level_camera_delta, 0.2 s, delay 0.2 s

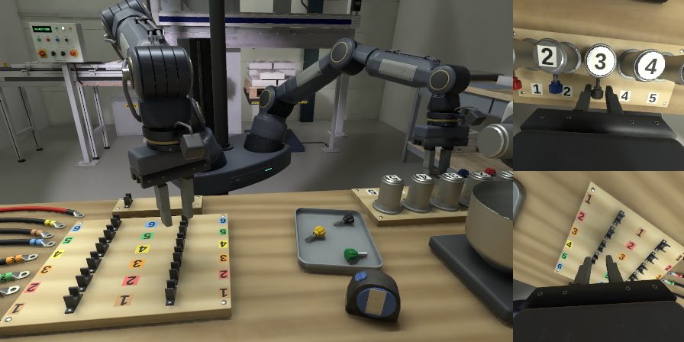R -129 270 427, 0 100 0, -76 0 -65, 27. L 444 308 677, 2 98 -17, -99 0 -11, 26. Camera 1231, 0 41 91, 100 -1 0

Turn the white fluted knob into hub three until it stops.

R499500500 L509514499500500500499
